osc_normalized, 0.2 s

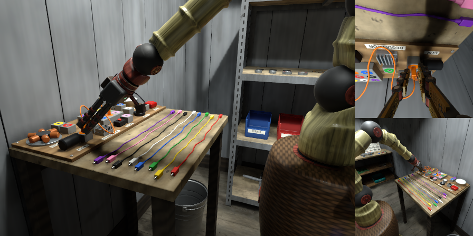R 707 220 68, 70 15 -70, -18 98 3, 22. Base. Camera 191 737 310, 37 -87 -31, -92 -39 0

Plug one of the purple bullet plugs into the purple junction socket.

[-0.002, -0.003, 0.008, 0.000, 0.000, 0.000, 0.67, 0.000, 0.000, 0.000]
